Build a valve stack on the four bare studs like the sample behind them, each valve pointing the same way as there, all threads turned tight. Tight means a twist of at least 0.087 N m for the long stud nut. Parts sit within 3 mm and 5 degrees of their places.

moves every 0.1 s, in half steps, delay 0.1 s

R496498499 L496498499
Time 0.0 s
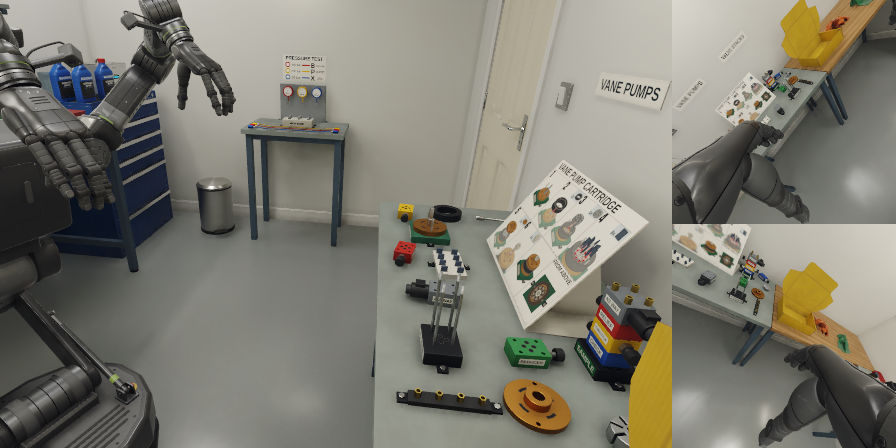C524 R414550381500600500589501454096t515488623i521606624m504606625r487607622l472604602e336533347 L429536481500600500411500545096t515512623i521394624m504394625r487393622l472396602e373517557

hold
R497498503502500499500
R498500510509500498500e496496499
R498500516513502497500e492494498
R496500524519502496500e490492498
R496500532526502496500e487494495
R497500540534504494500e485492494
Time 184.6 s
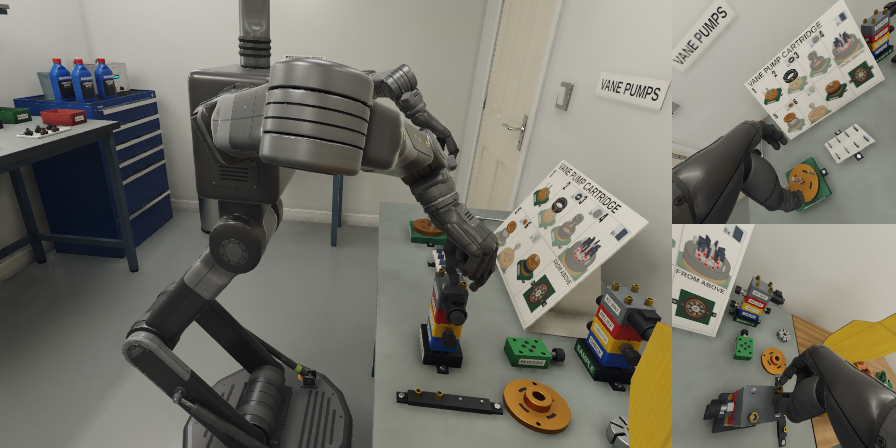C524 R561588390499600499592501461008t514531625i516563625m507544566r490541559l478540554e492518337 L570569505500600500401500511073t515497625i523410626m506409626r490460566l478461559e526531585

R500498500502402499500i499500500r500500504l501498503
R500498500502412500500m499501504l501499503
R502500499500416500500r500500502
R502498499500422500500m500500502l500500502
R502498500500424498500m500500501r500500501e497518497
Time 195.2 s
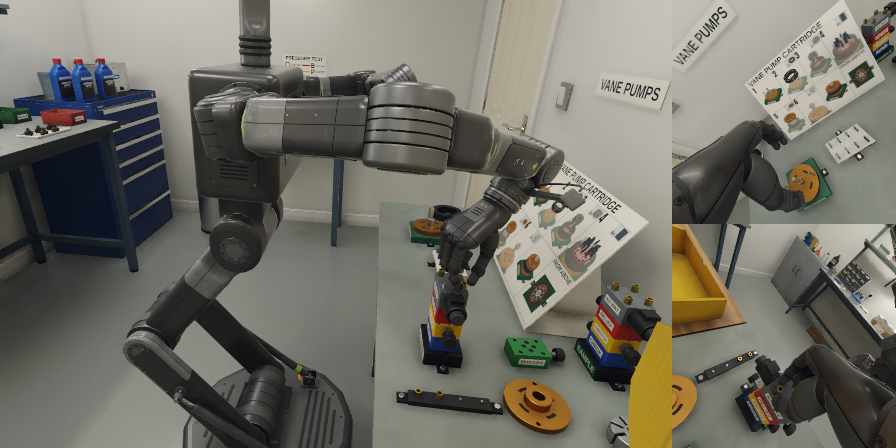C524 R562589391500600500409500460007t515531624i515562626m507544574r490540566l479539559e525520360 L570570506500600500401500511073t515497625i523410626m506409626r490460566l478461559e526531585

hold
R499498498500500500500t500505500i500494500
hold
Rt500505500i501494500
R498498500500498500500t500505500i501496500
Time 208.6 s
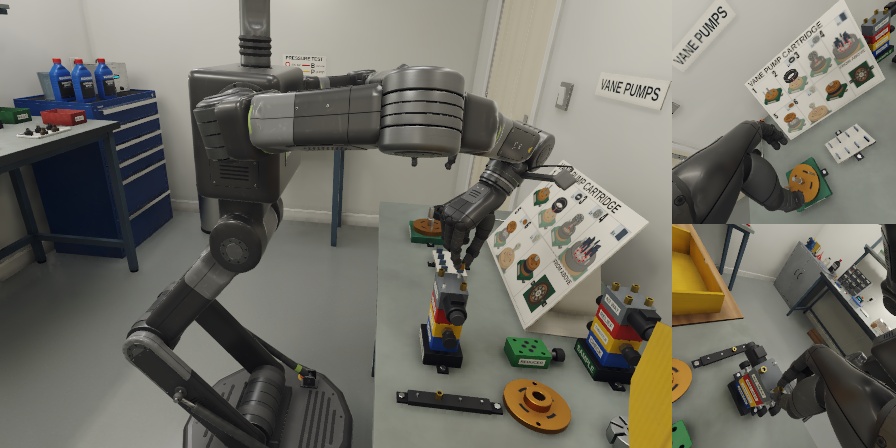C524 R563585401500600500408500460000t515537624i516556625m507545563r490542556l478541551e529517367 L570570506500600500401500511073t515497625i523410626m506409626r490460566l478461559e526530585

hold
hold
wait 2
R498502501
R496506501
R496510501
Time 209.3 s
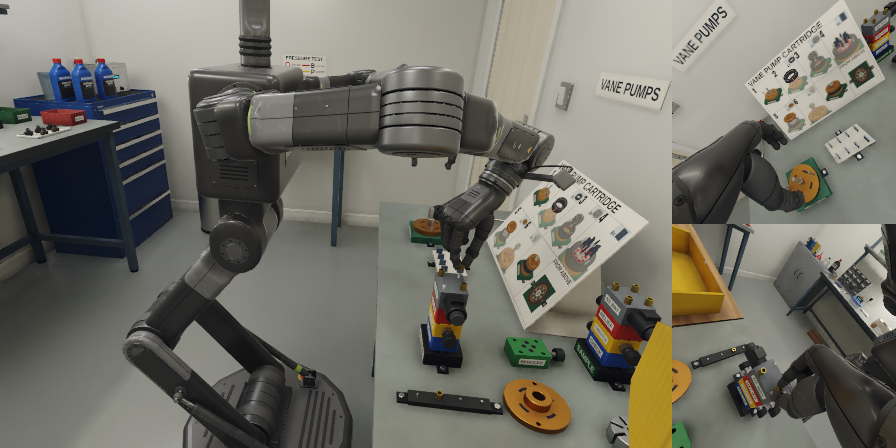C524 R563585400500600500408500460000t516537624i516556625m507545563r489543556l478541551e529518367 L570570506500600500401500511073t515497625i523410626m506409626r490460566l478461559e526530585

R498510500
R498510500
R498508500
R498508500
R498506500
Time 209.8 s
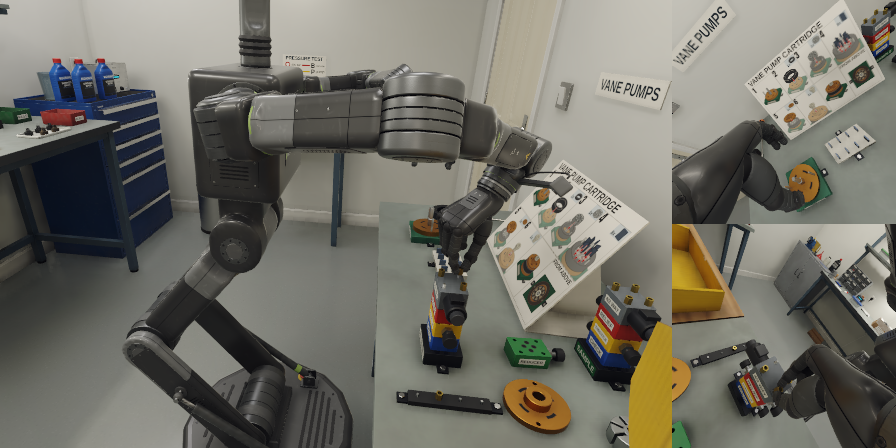C524 R562588401500600500408500460000t516536624i516556625m507545563r489543556l478541551e529519367 L570570506500600500401500511073t515497625i523410626m506409626r490460566l478461559e526530585

hold
R498498500
hold
R498498500
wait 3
R498498500500510498500
R498500500500522498500
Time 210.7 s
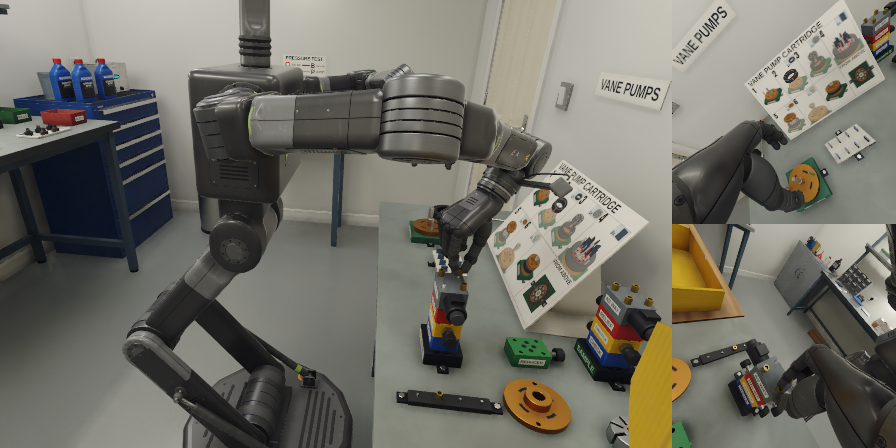C524 R562588401500600500408500460000t516536624i516556625m507545563r489543556l478541551e529519367 L570570506500600500401500511073t515497625i523410626m506409626r490460566l478461559e526530585

R498500500500546500500t501513496i502488496r500501500
R498500500500568500500e490510481
R500500500500596500500
R500500500500616498500e466510453
R500500500502626499500
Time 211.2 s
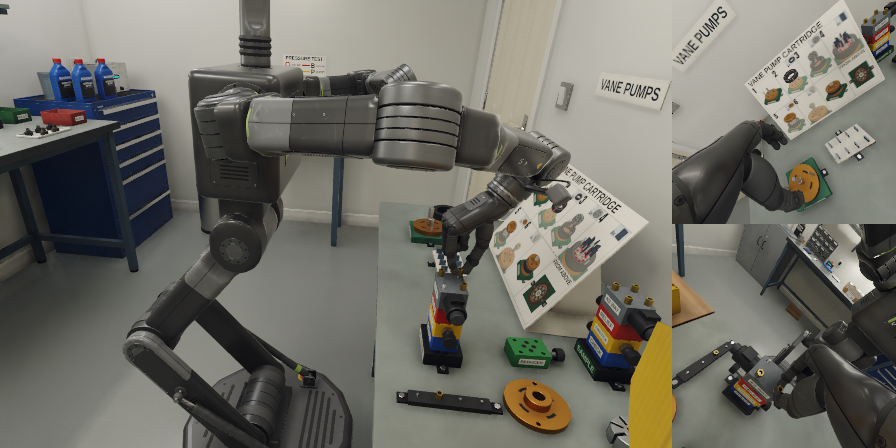C524 R563588401500600499400500502000t516537624i516556626m507545563r490543556l478541551e527521363 L571570506500600500401500511073t515497625i523410626m506409626r490460566l478461559e526530585

R500500498502628499500t501512496i502488496e437504429
R500500498502630499500
R500500498500630498500e412496428
R499500498500630498500
R499500498500628498500e405492440
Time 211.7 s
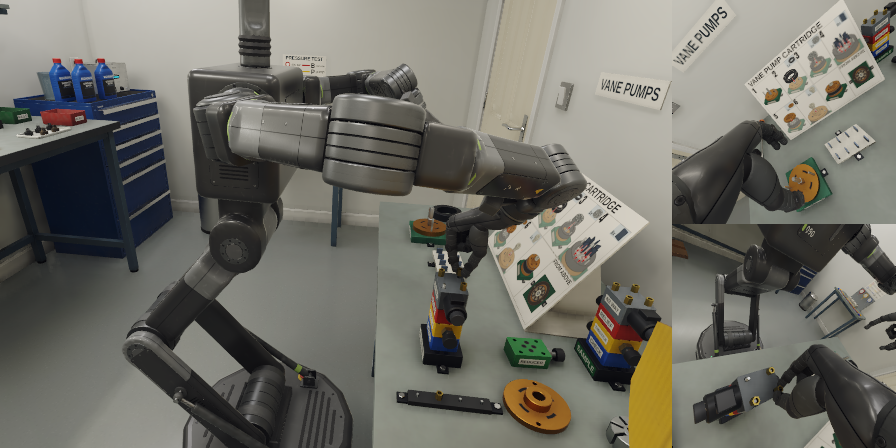C524 R563588400500600499462501593000t516537624i516557626m507545563r490543556l478541551e508522344 L570569506500600500401500511073t515497625i523410626m506409626r490460566l478461559e526530585

R499500498502620499500
R499500498502608499500e424480465
R499500498500596498500
R499500498500584498500
R499500498500576498500
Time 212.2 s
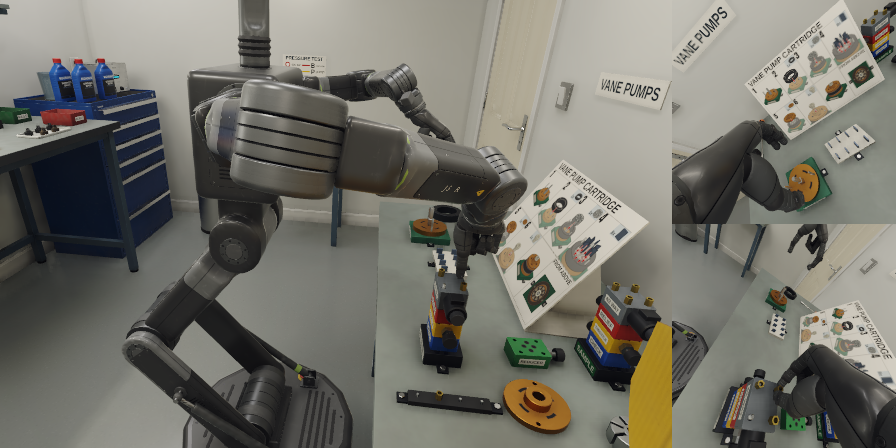C524 R563588400500600500550500587000t515537624i516557626m507545563r490543556l478541551e491518336 L570569506500600500401500511073t515497625i523410626m506409626r490460566l478461559e526530585

R499500498500572500500e479500493
R499502498500572500500e484522490
R499502498500574500500e490534489
R499500498500576500500e503540495
R499500498500580500500
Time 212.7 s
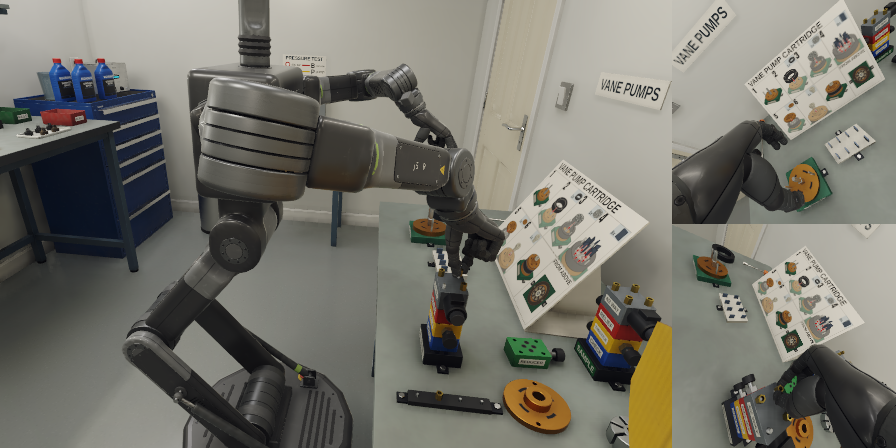C524 R563588400500600500590500544000t515537624i516557626m507545563r490543556l478541551e488522335 L570570506500600500401500511073t515497625i523410626m506409626r490460566l478461559e526530585

R499500498500590500500
R498500500500600500500
R496500499500612500500e592488546
R496500499500622500500
R498500500498628500500e616488575
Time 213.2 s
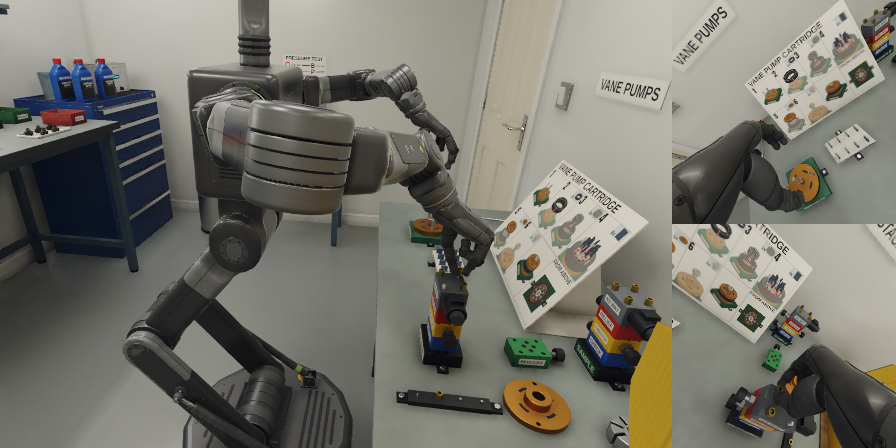C524 R562588400500600501594500466000t516537624i516557626m507545563r490543556l478541551e504522342 L570569506500600500401500511073t515497625i523410626m506409626r490460566l478461559e526530585

R498500500498630500500
R496500501498630500500e594480588
R496500501500628502500e578456588
R496498501500614502500e556444577
R496498501500596500500e537456560
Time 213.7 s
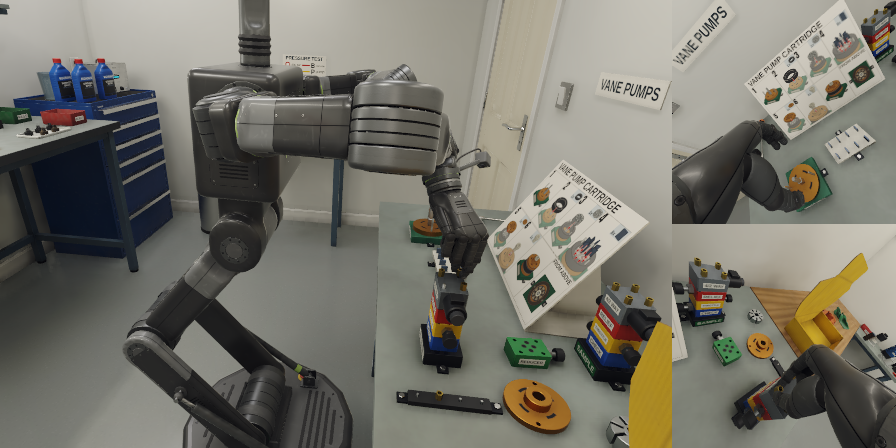C524 R562588400501600500526500404000t516537624i516556626m507545563r490543556l478541551e522518358 L570570506500600500401500511073t515497625i523410626m506409626r490460566l478461559e526530585

R496500499500562500500e520470538
hold
hold
hold
R498498500500500500500
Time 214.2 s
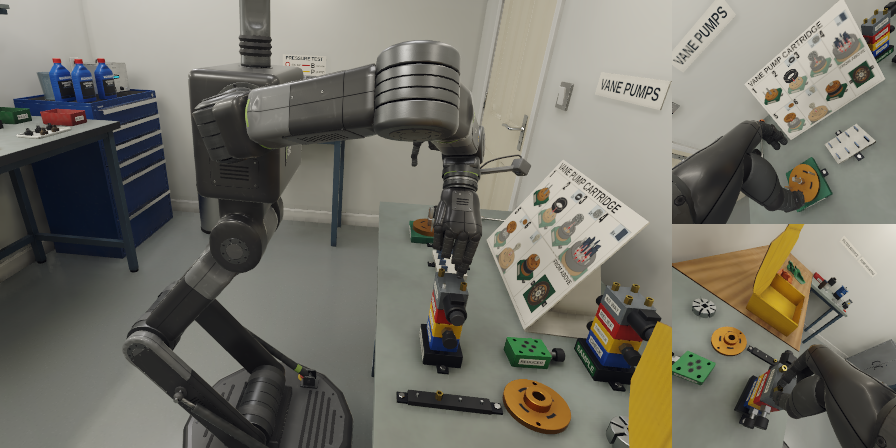C524 R562588400500600500481500402000t516536624i516556626m507545563r490543556l478541551e527512366 L570570506500600500401500511073t515497625i523410626m506409626r490460566l478461559e526530585

Rt500507498i501493498
R500498500t500501500i500499500
R500496500500496500500t500499500i500501500
R500496498500486500500t500498500i500501500
R499498498500470500500t500498500i500501500
R499498498500448500500t501497500i500502500
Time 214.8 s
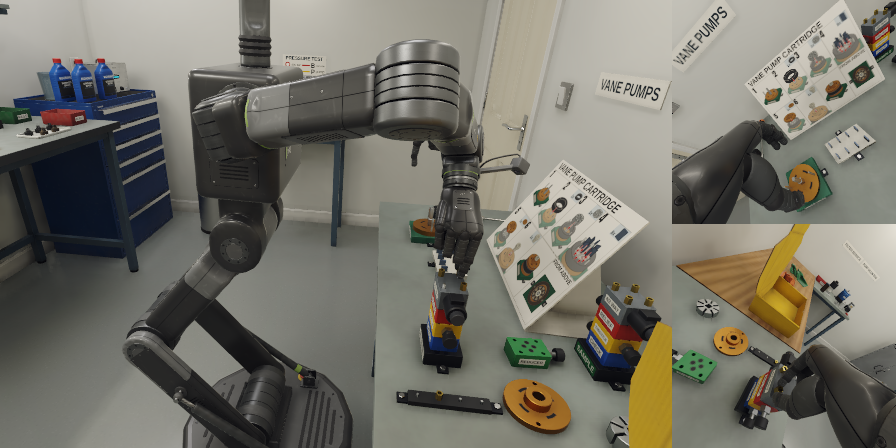C524 R563588400500600500489500401003t515534625i516558626m507545563r490543556l478541551e526511366 L570570506500600500401500511073t515497625i523410626m506409626r490460566l478461559e526530585

R498498500500424500500t500496500i499505499m500499503r500498502l500499502
R499498498500398500500t500497500r500497504l501497503e456486452
R499498498500380500500m500499507r500498507l500498505
R496498499500372500500i500501500m500500505l500499503
R496498499502372500500m500500504r500499503l500500502
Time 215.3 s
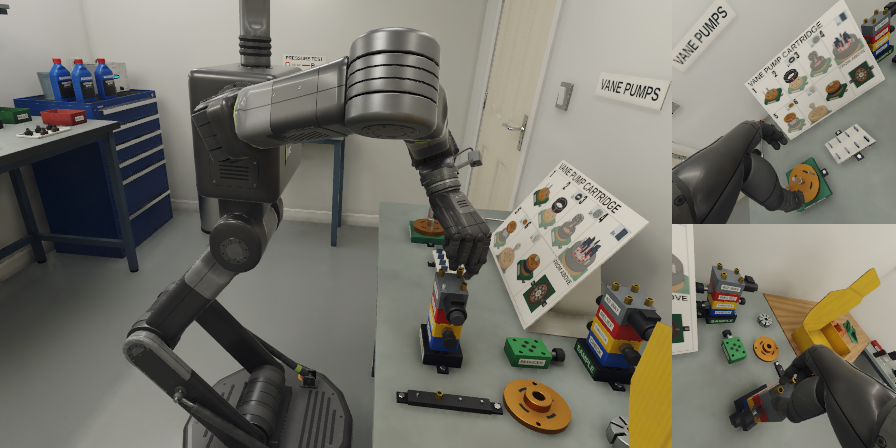C524 R563588400500600500566500425008t516531625i515563625m507544569r490540562l478539556e515510353 L570570506500600500401500511073t515497625i523410626m506409626r490460566l478461559e526530585

R498498500502370500500m500500502r500500502l501500502
R499498498500374500500m500500502r500500502
R500498498500388498500m500500502r500500502l501500502
R500498498500400498500m499500502r500500502
R500498500502412500500m499500502l500500502
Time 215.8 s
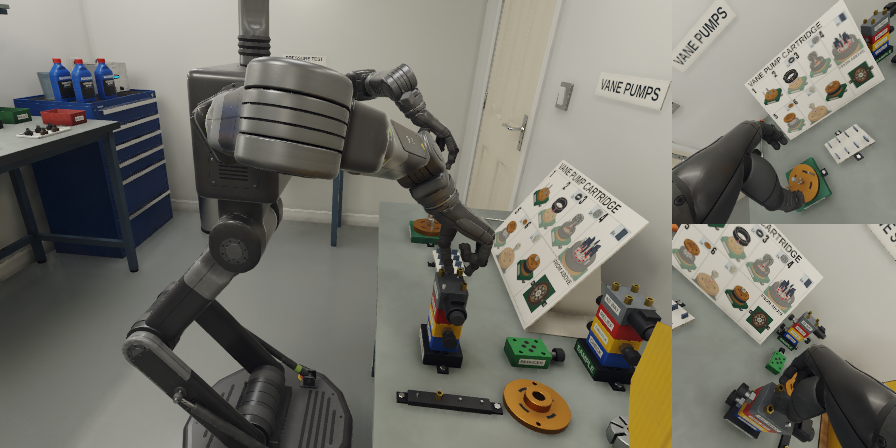C524 R562588400500600499599501513008t516531625i515563625m507544573r490540565l479539558e492517337 L570569505500600500401500511073t515497625i523410626m506409626r490460566l478461559e526530585

R500498500502420500500e468498488
R502498500500426500500m500500501
R502498499500430498500e493520494
R502498500500428498500e500544492
R498500500500426500500
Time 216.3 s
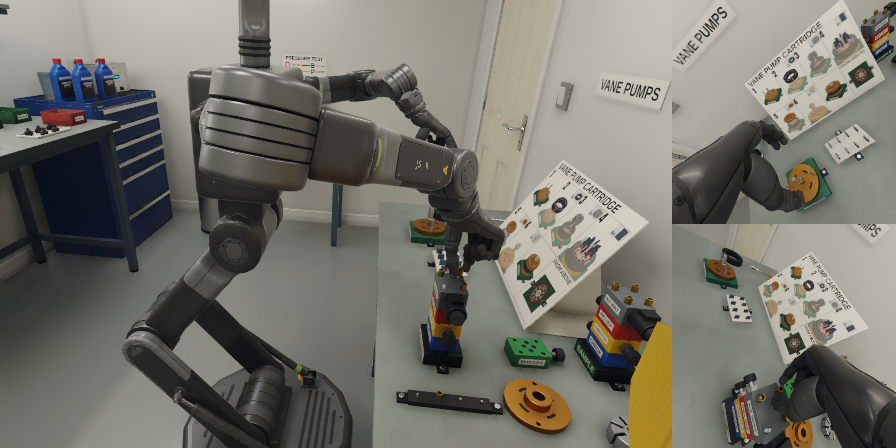C524 R563588400500600500577500564008t516531625i516563625m506544574r490540566l478539560e488517336 L570569506500600500401500511073t515497625i523410626m506409626r490460566l478461559e526530585

R500498500500424500500
R500498502500416500500
R500500502500404500500
R499500504500392500500
R499498504500380500500e588504546
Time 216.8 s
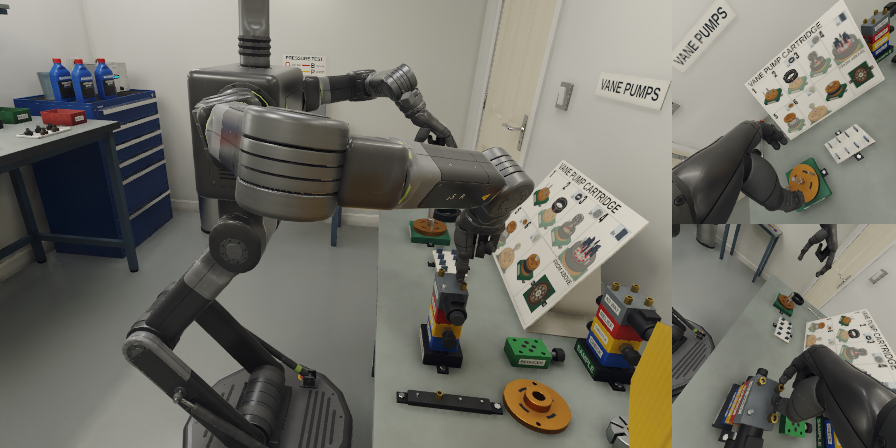C524 R563588400500600499510501600008t516531625i516563625m506544574r490540566l478539560e498525339 L570569505500600500401500511073t515497625i523410626m506409626r490460566l478461559e526530585

R499498504500372500500
R500496502500370500500
R498498501500370502500e590500573
R498498501498370500500
R498498500496370499500e569492572
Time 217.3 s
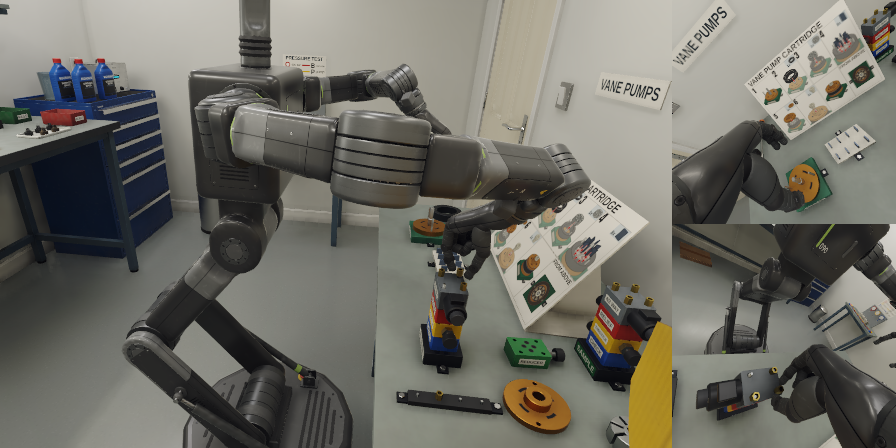C524 R563588400500600501418500557008t516531625i516563625m506544574r490540566l478539560e520526354 L571570505500600500401500511073t515497625i523410626m506409626r490460566l478461559e526530585

R496498499496370499500e555486564
R499498498496374499500
R498498500498390500500e531472544
R498500500498414500500e519468533
R499498498498448500500
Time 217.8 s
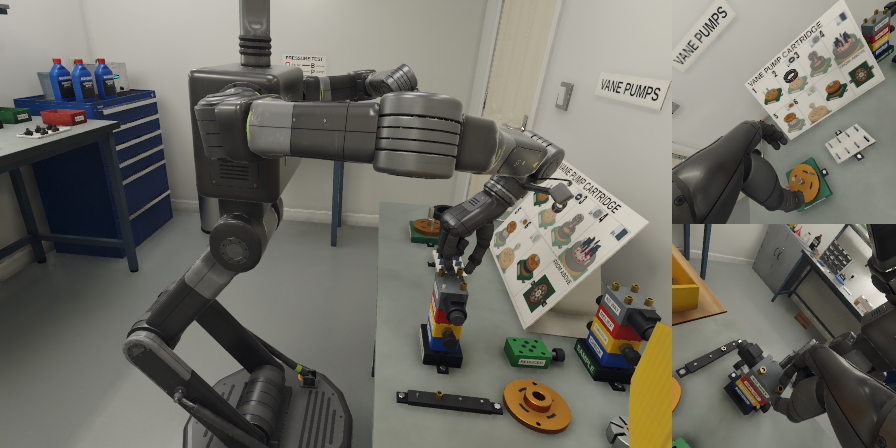C524 R563588401500600501406500467008t516531625i516563625m506544574r490540566l478539560e529521366 L570570506500600500401500511073t515497625i523410626m506409626r490460566l478461559e526530585

hold
hold
hold
hold
hold
hold
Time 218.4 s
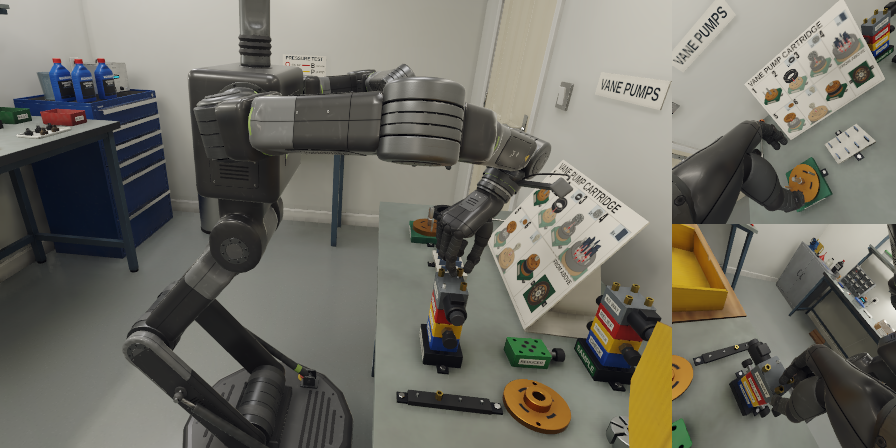C524 R563588401500600500409500458008t516531625i516563625m506544574r490540566l478539560e529520366 L570570506500600500401500511073t515497625i523410626m506409626r490460566l478461559e526530585

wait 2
R496496499500504500500t499504500i500497500
R496496499500508500500t499506500i500495500
R498496500500512500500i500495500
R499498498500512500500t500506500i500495500
Rt500501499i500495500
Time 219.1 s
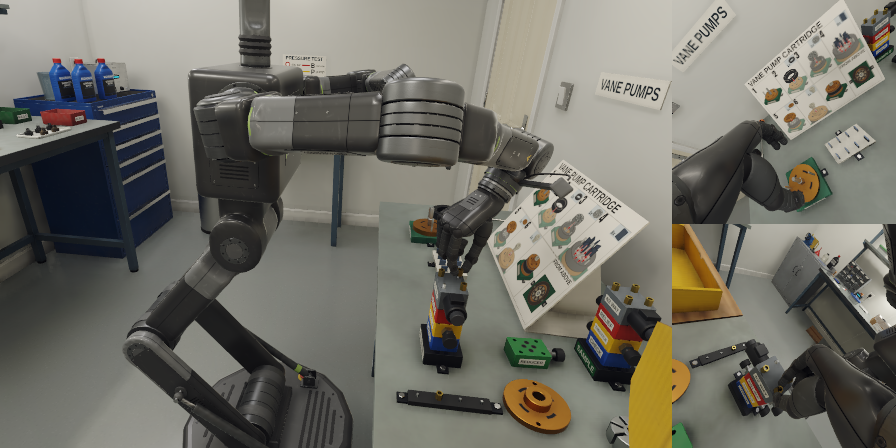C524 R563588400500600500407500464001t515535625i516558626m506544574r490540566l478539560e529520366 L570570506500600500401500511073t515497625i523410626m506409626r490460566l478461559e526530585

R498500500500504500500t501503499i501498499
R498500500500510500500t501508497i501494497m500500499r500500499l501500499
R498500500500522500500t502513496i502491496m500500497r500500497l501500497
R499498498500544500500t502513496i502490496
R498498500500568498500m500500497r500500497l501500497e487504478
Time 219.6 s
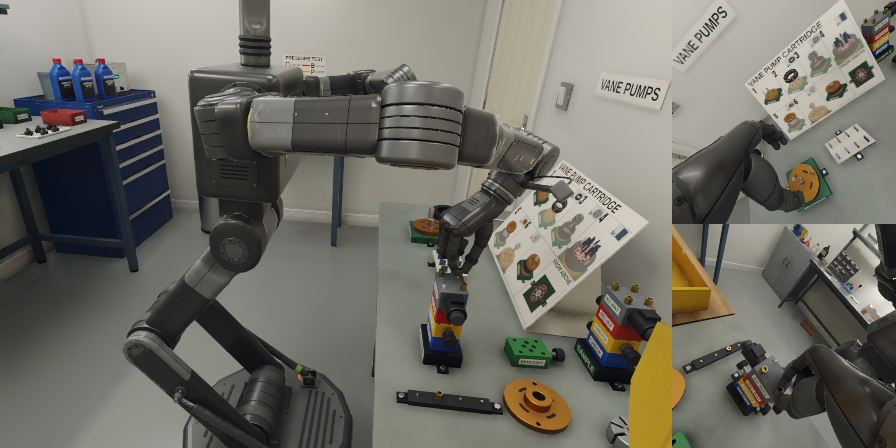C524 R563588401500600500402500479000t514537624i517557625m506544572r490540564l479539557e529521365 L570570506500600500401500511073t515497625i523410626m506409626r490460566l478461559e526530585

R499498498500596498500i501490497m500500497r500500497l501501497
R499498498500614498500m500500497e464504452
R499498498502624500500m500500497r500500497l500500498
R499498498500626500500m500500497r500500497l500500498e434502431
R497500497500628498500
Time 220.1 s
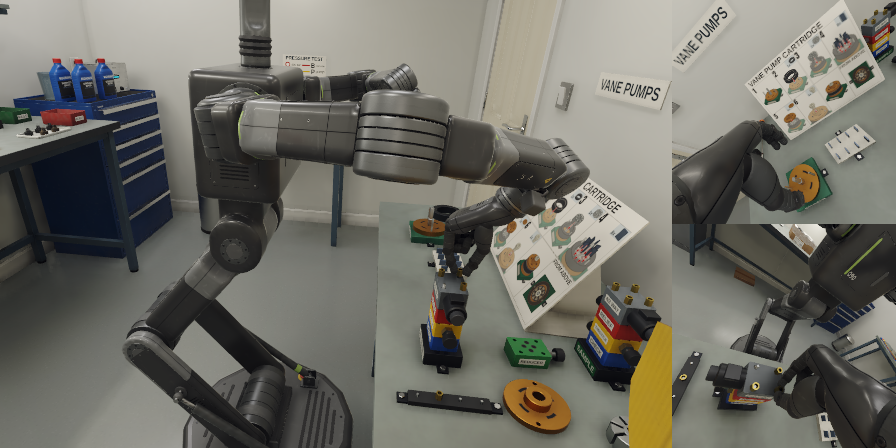C524 R563588400500600499423500564000t514537624i516557625m506544567r490540560l479539554e519523353 L570570506500600500401500511073t515497625i523410626m506409626r490460566l478461559e526530585

R496498499500628498500m500500497r500501497l500501498e408498427
R496498499502628499500
R499500498502626499500t504511496m500500497l500501499e403490442
R499500498500618498500
R498498500500606498500m500501498r500501499l500501499
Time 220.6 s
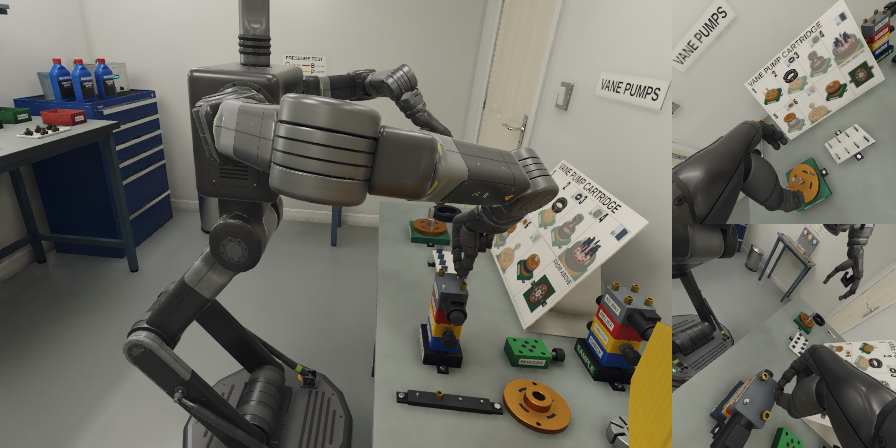C524 R563588400499600500516501599000t514538624i516558626m506544563r490541557l478541552e498521339 L570570505500600500401500511073t515497625i523410626m506409626r490460566l478461559e526530585

R496498499500596498500e440480477
R496498499500584498500
R496498499499576498500t503510497r499502499
R496500501499572498500e479498493
R496500501499572498500e486526490
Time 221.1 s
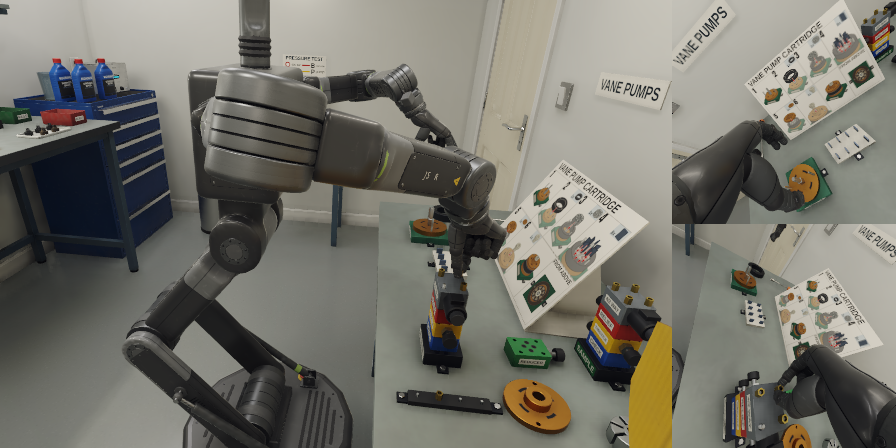C524 R563588400499600500572500569000t515538624i516558626m506545563r490543556l478542551e489518336 L570570506500600500401500511073t515497625i523410626m506409626r490460566l478461559e526530585

R496500501498574500500e496540491
R498498500498578500500e509538496
R498498500499584498500
R498498501499594498500
R498498501499604498500t501509497
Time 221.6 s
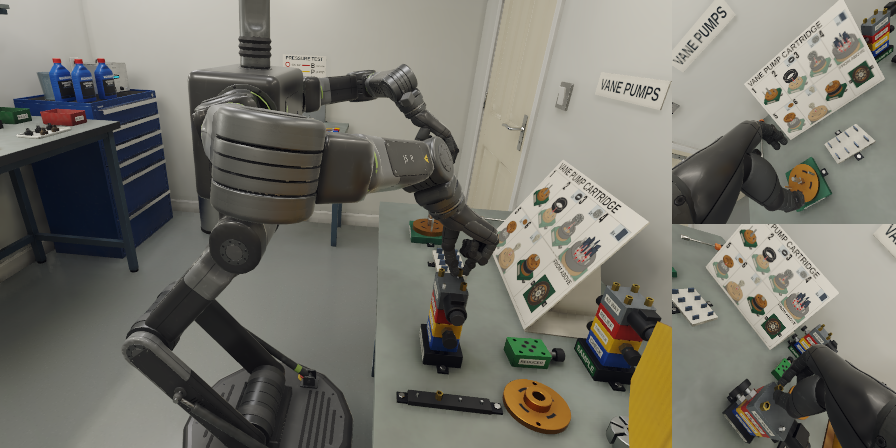C524 R562588400500600500600500504000t516538624i516558626m506545562r490543556l478542551e492524336 L570569505500600500401500511073t515497625i523410626m506409626r490460566l478461559e526530585

R500498502500614500500
R500498502500622500500e612488566
R500498500500628500500t500509497i502488495
R498498501498628500500e606490583
R498500501498628501500e591460594
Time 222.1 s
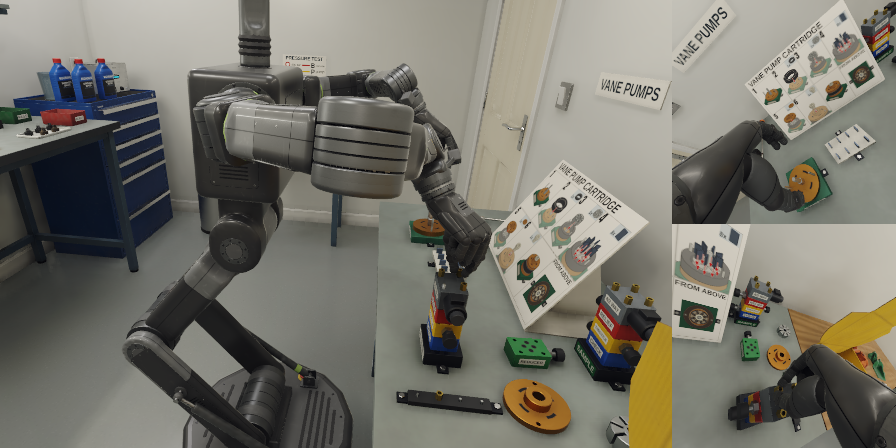C524 R563588400500600501557501418000t515536624i516556625m506545562r490543556l478542551e516523351 L570570506500600500401500511073t515497625i523410626m506409626r490460566l478461559e526530585

R498498501498622501500t502512497i502490497e571438589
R498496500498608500500e550442576
R498496500500586498500e531470551
R498498500500550498500
R499498498500520500500
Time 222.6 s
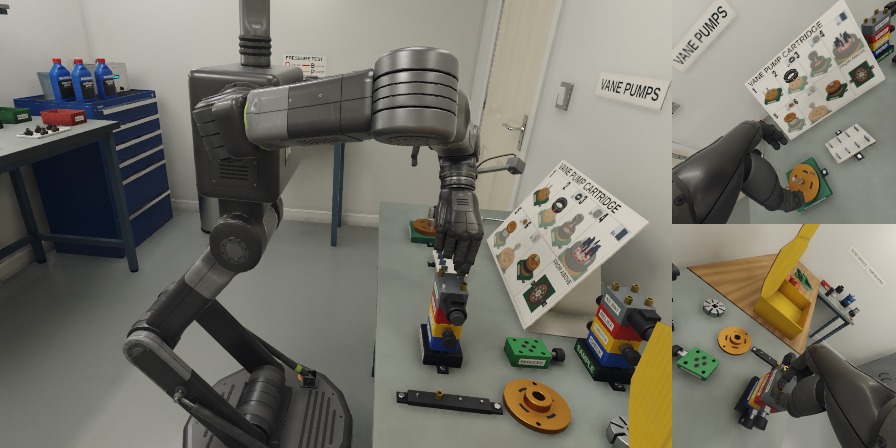C524 R562588400500600500482500402000t515537625i517557626m506545562r490543556l478542551e527513365 L571570506500600500401500511073t515497625i523410626m506409626r490460566l478461559e526530585

hold
hold
Rt503511496
R498496500t501505498i500495498e500494502
Rt500499500i500501500e499482506
R498496500500490500500e496472507
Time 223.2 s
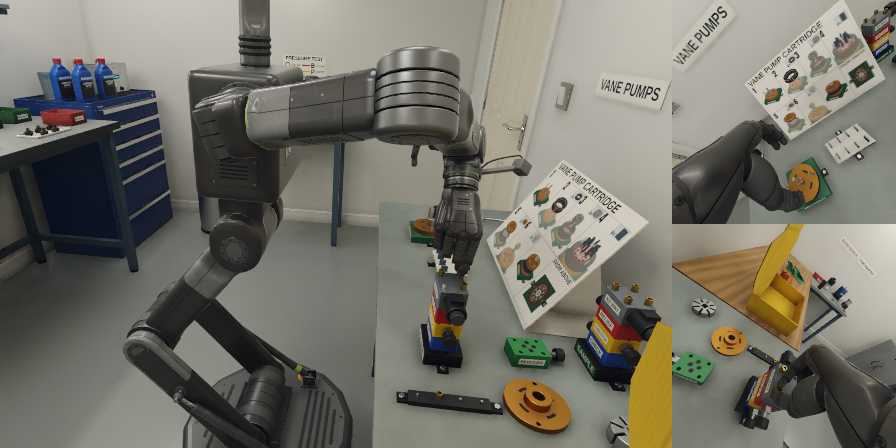C524 R562588400500600500480500402000t514536625i516557625m506545562r490543556l478542551e527513366 L570570506500600500401500511073t515497625i523410626m506409626r490460566l478461559e526530585

R498496500500478500500t500499500i500502500e492474500
R498496500500454500500t500498500i500502500
R497498497500432500500t501497500i500503500
R497498497500404500500t500495500i499504500m500500502r500499502l500499501
R499498498500386500500t501497500i499502500m500499507r500498506l501498505
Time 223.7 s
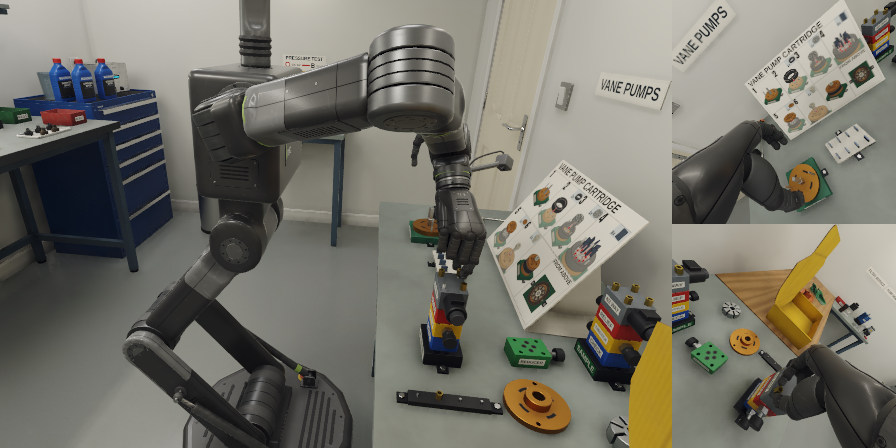C524 R563588400500600500523500403006t515532625i517562626m506545563r490543556l478541551e523508362 L570570506500600500401500511073t515497625i523410626m506409626r490460566l478461559e526530585

R499498498500374500500i499501500m500499505r500498504l500499504
R499498498500370500500m500499507r501497504l501499506
R496498499500370500500m500500505r500499505
R498498500500372500500m500500505l501499504
R498498500500384500500r500501503l500500502
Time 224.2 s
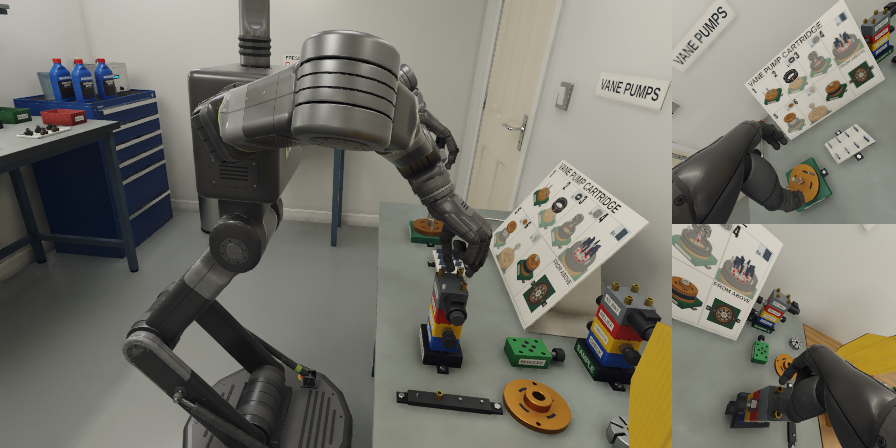C524 R562588400499600500596500472008t515531625i516563626m506544572r490540564l479539558e501512343 L570570505500600500401500511073t515497625i523410626m506409626r490460566l478461559e526530585

R500498498500396500500m500500502r500500502e420522456
R500500498502408500500r500500501
R500498500502418500500
R500498500502428500500
R502498500500432500500e491512494
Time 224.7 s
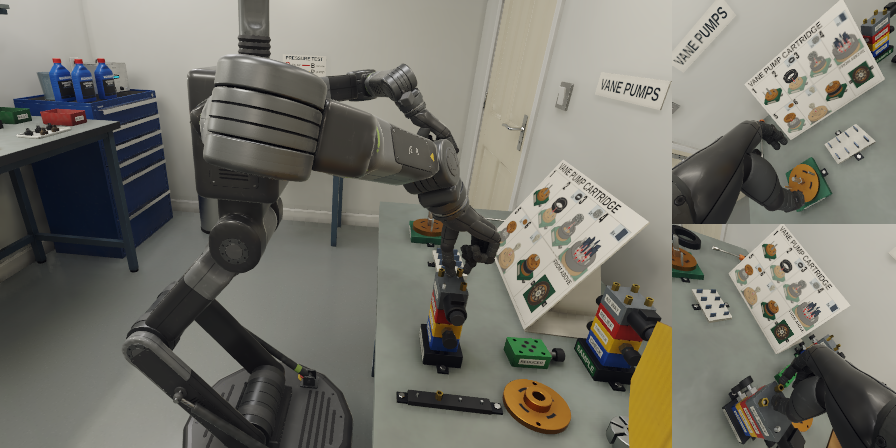C524 R562588400499600500589501545008t515531625i516563626m506544574r490540566l478539559e488515336 L570569505500600500401500511073t515497625i523410626m506409626r490460566l478461559e526530585

R502498499500430500500e499532494
R500498500500428500500e506548493
R500498500500424500500
R498500501500420500500
R500500502500408500500
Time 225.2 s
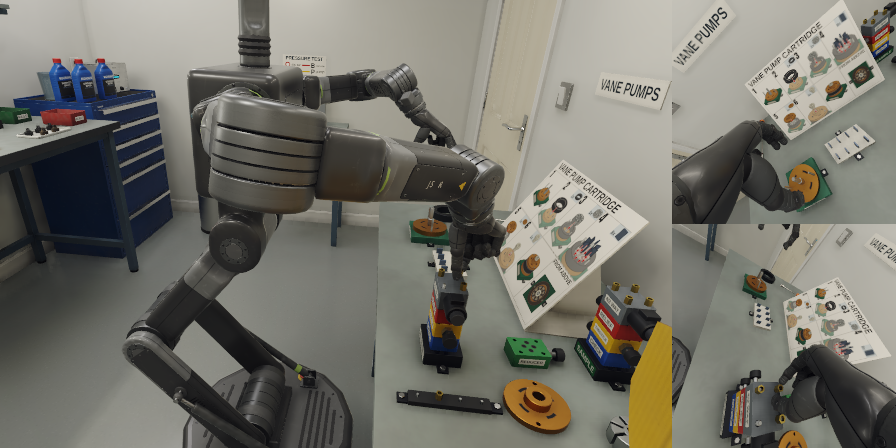C524 R563588400500600499554501584008t515531625i516563626m506544574r490540566l478539559e489522335 L570569505501600500401500511073t515497625i523410626m506409626r490460566l478461559e526530585

R499498504502396500500
R499498504502384500500
R499498504500376500500e594510553
R500498502500372500500
R500498502500370500500e594496572
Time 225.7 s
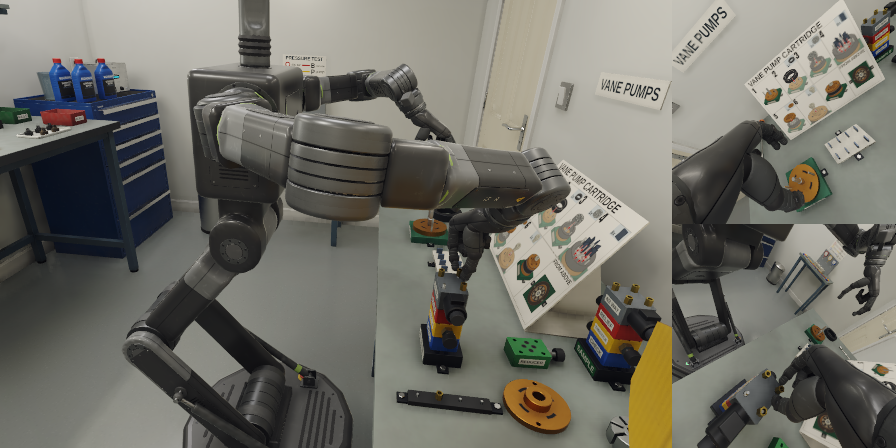C524 R563588400500600500457500590008t515531625i516563626m506544574r490540566l478539559e510526346 L570570505500600500401500511073t515497625i523410626m506409626r490460566l478461559e526530585

R498498501500370500500
R496498501498368500500e573490573
R496498499496370499500
R498498500496370499500e549484561
R499498498496382499500e536472550
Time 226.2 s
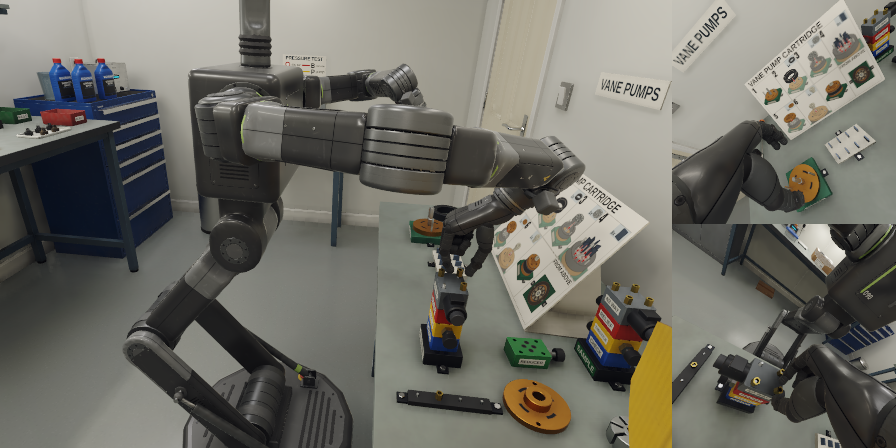C524 R563588401500600501400500506008t515531625i516563626m506544574r490540566l478539559e526525361 L570570506500600500401500511073t515497625i523410626m506409626r490460566l478461559e526530585

R499498498498402500500e524464539
R499496498498436500500
R499496498498470500500
hold
R499500498
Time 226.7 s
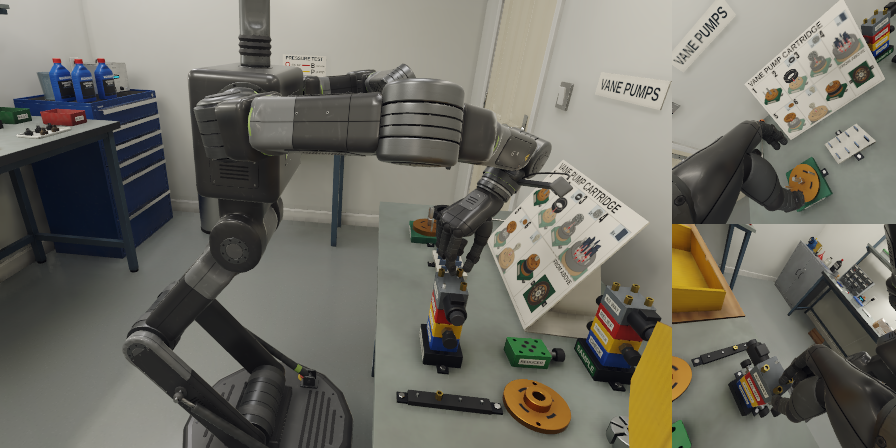C524 R563588400500600500409500459008t515531625i516563626m506544574r490540566l478539559e529520366 L570570506500600500401500511073t515497625i523410626m506409626r490460566l478461559e526530585

R498500500500500500500
hold
hold
Rt500505500i500496500
R498498500500498500500t500506500i500495500
Rt500506500i501494500
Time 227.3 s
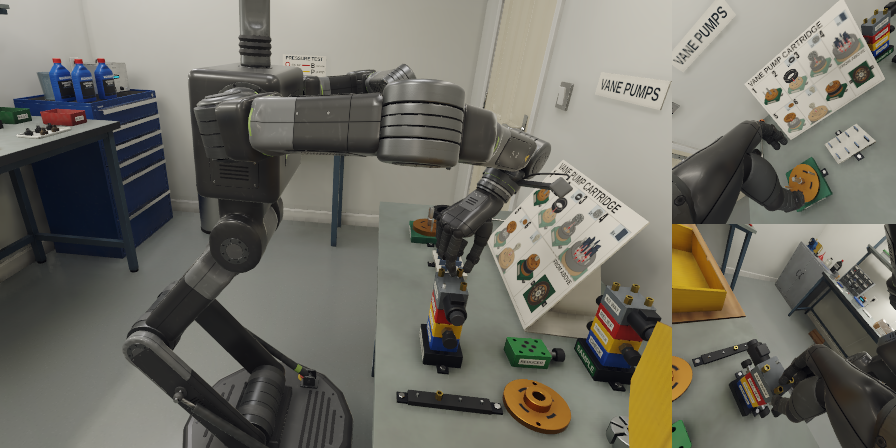C524 R563588400500600500409500459005t515533625i516561626m506544574r490540566l478539559e529520366 L570570506500600500401500511073t515497625i523410626m506409626r490460566l478461559e526530585

Rt500506500i501494500
Rt500502500i501497500
Rt500506498i500495498m500500499
R498498500500508498500t500510496i501491496m500500497r500500497l501500498
R498498500500522498500t501513495i502488495
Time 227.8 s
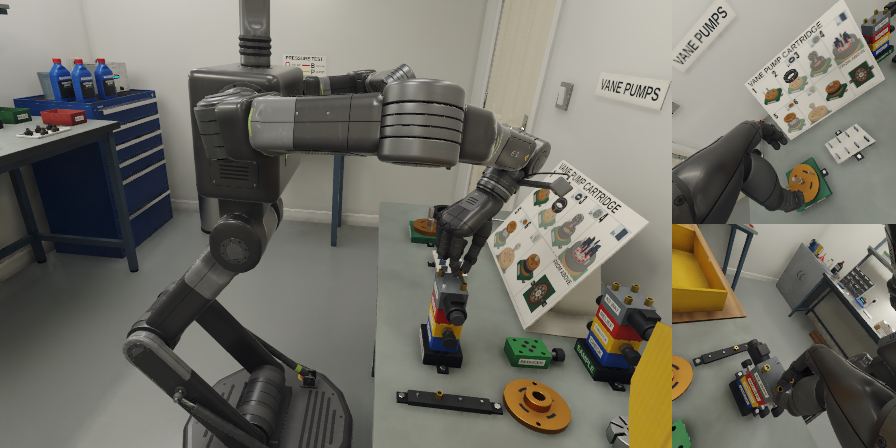C524 R563588401500600500409500458000t515536625i516557626m506544574r490540566l478539559e529521366 L570570506500600500401500511073t515497625i523410626m506409626r490460566l478461559e526530585

R498498500502546500500m500500497r500500497l501500497
R498498500502568500500i502488496m500500497r500500497e490506483
R498498500500596500500m500500497r500500497l501500498
R498498500500616498500m500500497r500500497l500500498e464508452
R498498500500628498500
